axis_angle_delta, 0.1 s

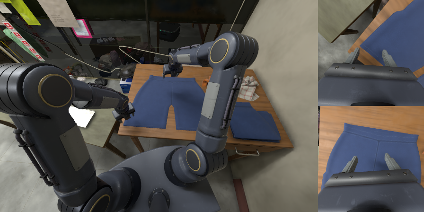R 604 -278 933, 38 -5 -92, -13 -99 0, 82. L 413 71 856, 14 4 -99, 28 -96 0, 69. Base. Head -17 57. Camera 40 -21 1505, 51 -16 -84, -30 -96 0

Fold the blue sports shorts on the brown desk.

right position: 3.0 2.0 -1.9; rotation: -0.11 -0.89 -0.45 3.3; gripper: 7.7
left position: -0.3 1.2 -1.5; rotation: 0.12 -0.57 0.82 1.8
base: 0.0 0.0 0.0
